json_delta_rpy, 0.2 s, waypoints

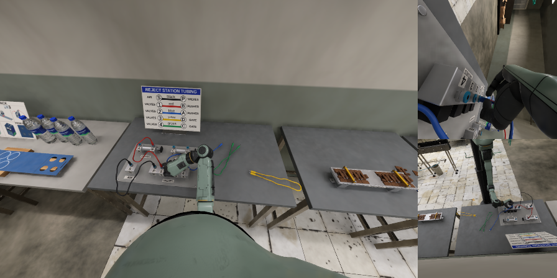R 584 102 82, 64 54 -55, -64 77 2, 3, tips 21 40 128, 24 69 131, 8 54 76, -14 52 68. Base. Head -15 48. Camera 107 -20 799, 65 -17 -74, -26 -97 0

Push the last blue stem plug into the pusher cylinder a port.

{"arm": {"position": {"x": -10.6, "y": -12.2, "z": 14.2}, "rotation": {"roll": -0.8, "pitch": 2.8, "yaw": -1.5}, "grip": 0.11, "thumb": {"thumb_x": 1.0, "thumb_y": -7.0, "thumb_z": 1.0}, "index": {"index_x": -1.0, "index_y": 9.0, "index_z": 0.0}, "middle": {"middle_x": 0.0, "middle_y": -2.0, "middle_z": 8.0}, "ring": {"ring_x": 0.0, "ring_y": -2.0, "ring_z": 7.0}}}
